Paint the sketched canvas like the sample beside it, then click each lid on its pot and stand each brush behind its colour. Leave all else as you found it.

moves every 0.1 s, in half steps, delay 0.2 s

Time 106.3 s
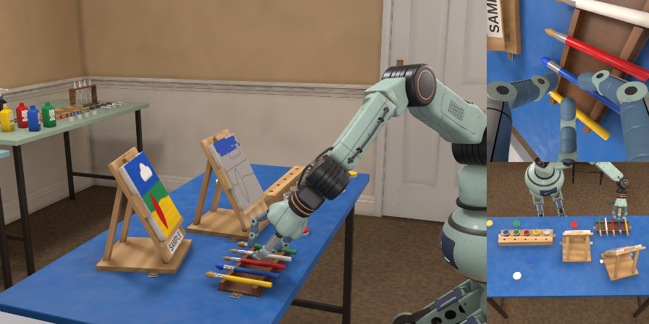C515 R507637556439575528561566456024t500480647i517510647m483510646e598549593

R504510498512482500500
R502506498506490500500
hold
hold
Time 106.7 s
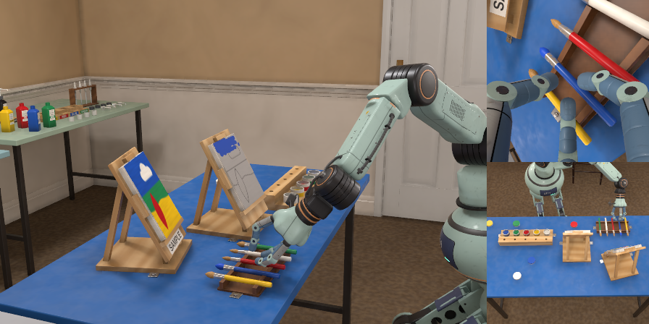C515 R507640555435571526566570474024t500480647i517510647m483510646e599548592

hold
R484514499
R468526499
R466530499
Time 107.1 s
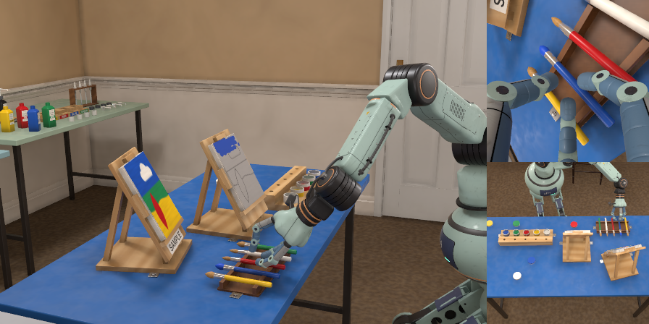C515 R507640555434571526566571474024t500480647i517510647m483510646e599548592

R474528501
R484526503
R490524502
R494516500
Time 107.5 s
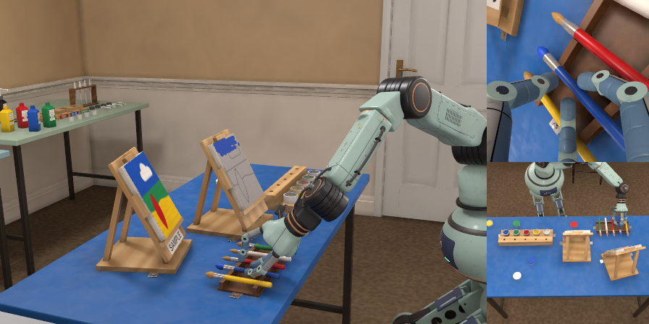C515 R501646555435571526566570474024t500480647i517510647m483510646e595556591

hold
hold
Rt500506500i496497500m503498501
hold
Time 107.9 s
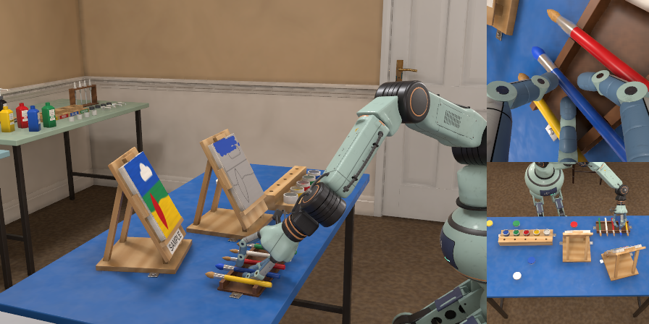C515 R500649555434571526566570474023t500480647i517510647m484509646e594558590

Rt500506500i495497500m503498501
Rt500502499i498499499m502499499
Rt500503498i497498498m503498498
hold
R500498500t500505498i495498498m504497498
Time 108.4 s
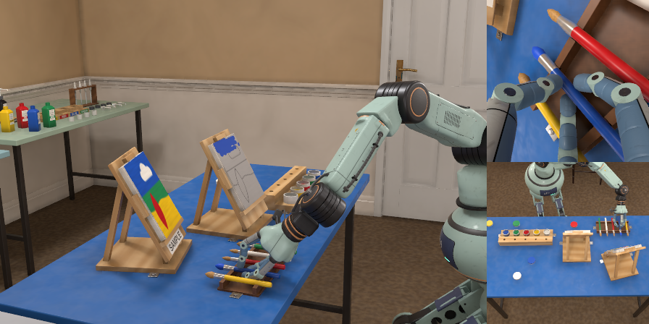C515 R500649555434571526566571474014t500485647i514508647m487508647e594558590

R500486500
R500474500t500504499
R500468500
R500466500t500501500m505499498
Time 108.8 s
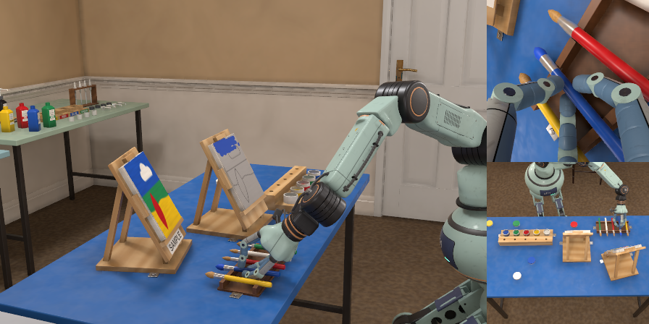C515 R500648555434571526566571474011t500487646i513507646m488506646e594558590

R500468500
R500470500
R500482500m505500498
hold
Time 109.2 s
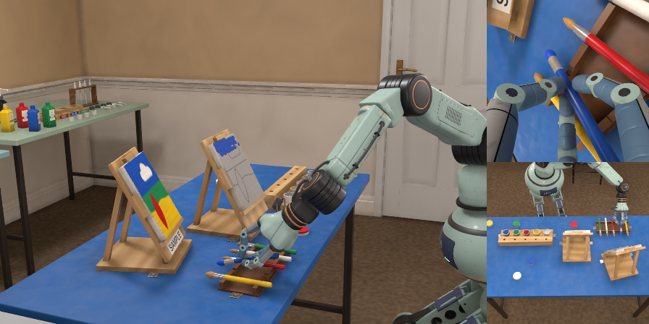C515 R500641555434571526566571474010t500488646i512507646m488506646e595554592

hold
hold
hold
hold
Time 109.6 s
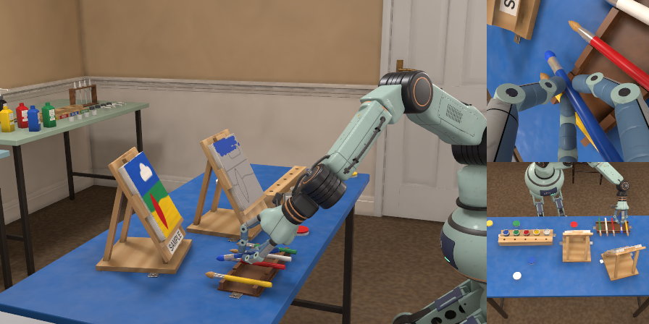C515 R500639555434571526566571474010t500488646i513507646m489506646e596553592

Rm505499498
Rt500499500i495499498
hold
R500498500
Rt500502499i496498498m503498498
hold
R505496516502504498500m503498499
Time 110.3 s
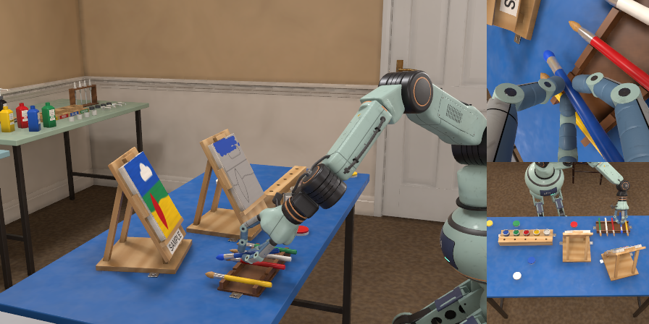C515 R500638555434571526566571474010t500487646i513507646m489506646e596553592

R510488546502508494500t500503499i494498498m506498498
R517480573504512490500t500504499i493497497m507498497
R521474591504516488500m508497496
R525472597504518488500t500504498i491496496m509497496
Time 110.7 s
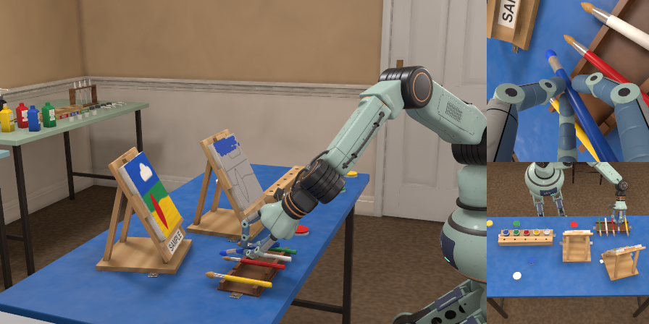C515 R502636564439573530567568472009t500489645i512506646m489506646e596548596

R528470601504518488500t500505497i490495495m510496495
R530470601504520486500i489495494m511495494
R529470597502520486500
R531468597502520488500m511496494
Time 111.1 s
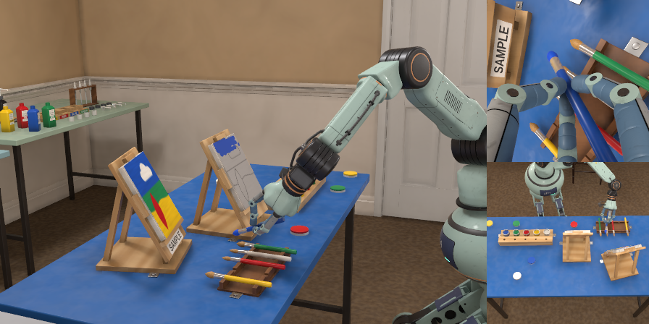C515 R508630586450577539569563464008t500490645i512506646m489505646e599537607

R533468597500522488500
R533468597500522488500
R535468597500524488500
R535468595498524490500
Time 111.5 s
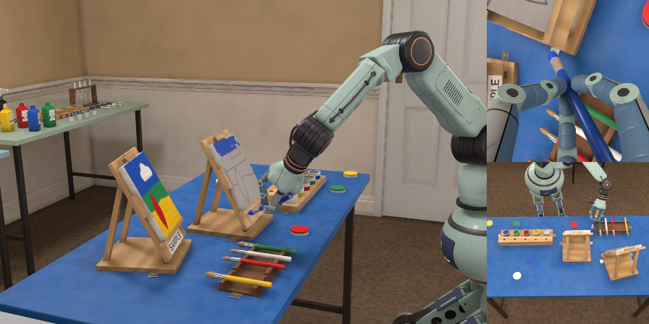C515 R516623607463581545568557453007t500490645i512506646m489505646e603528617

R537468595498524490500
R539468595496526490500
R543466595496528488500
R543468593494528490500
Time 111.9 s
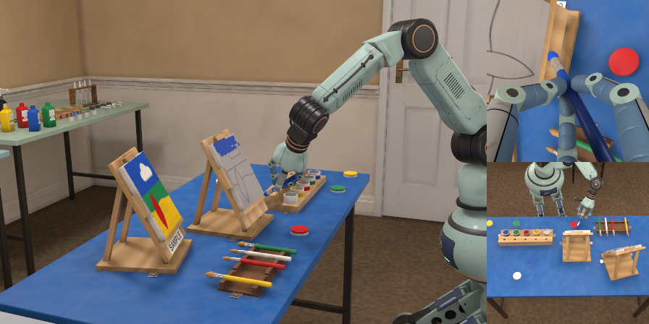C515 R523617625476584548563551442007t500490645i512506646m489505646e607523625

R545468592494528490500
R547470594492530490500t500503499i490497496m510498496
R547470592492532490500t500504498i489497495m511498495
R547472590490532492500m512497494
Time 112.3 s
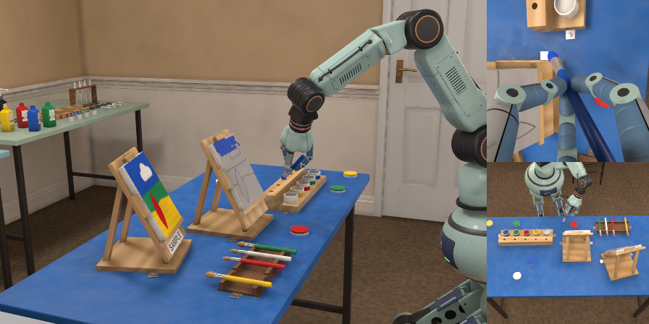C515 R535610648494589546551542425008t500490645i512506646m489505646e615516636

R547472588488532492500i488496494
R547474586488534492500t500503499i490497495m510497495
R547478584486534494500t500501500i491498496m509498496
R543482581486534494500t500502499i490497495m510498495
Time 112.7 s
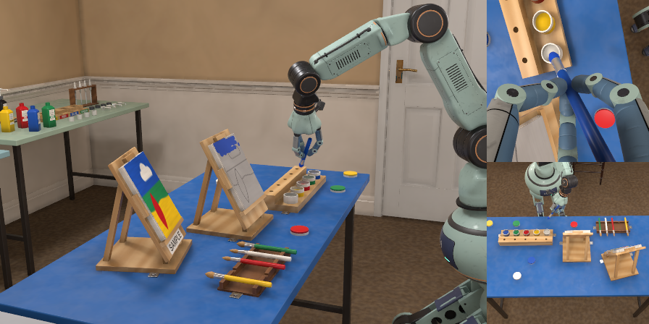C515 R546604667509593537533532411007t500490645i512506646m489506646e620513643

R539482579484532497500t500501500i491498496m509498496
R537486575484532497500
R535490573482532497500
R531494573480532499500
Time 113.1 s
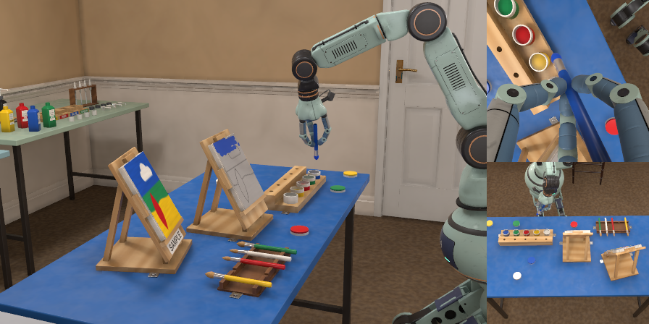C515 R554601682518596523513521403008t500490645i512506646m489506646e622512647

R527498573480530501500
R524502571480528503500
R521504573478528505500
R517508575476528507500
